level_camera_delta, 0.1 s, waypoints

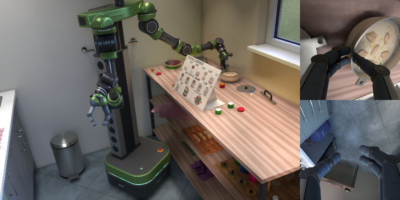R -331 747 1253, -2 87 -50, 80 31 51, 36, tips 0 -27 145, 12 26 147, -12 26 147. L 553 920 2244, 8 96 -28, 27 -30 -92, 0, tips 0 7 144, 12 -7 146, -12 -6 146. Base. Camera 1762, -4 45 89, 100 9 0

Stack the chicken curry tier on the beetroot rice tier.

R499500499500500500501t500500500i500500500m500500500 L475428525499488500500t500463470i500530480m500531479 B500500500
